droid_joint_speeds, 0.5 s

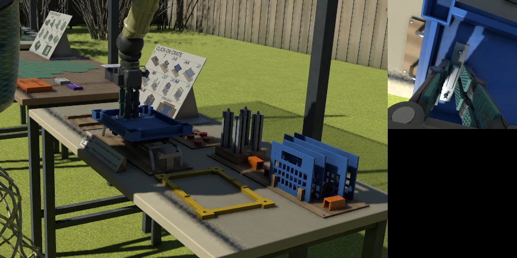R joints 118 3 40 115 -77 -37 89, 567 70 119, 0 0 -100, 6 -100 0, 22. Torso joints 704. Base. Camera -112 -1554 562, 48 83 -27, 87 -49 5

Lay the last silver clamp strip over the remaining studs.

[0.04, 0.11, 0.11, -0.13, 0.22, -0.19, -0.26, 0.77, -0.002, 0.000, 0.000, 0.000]
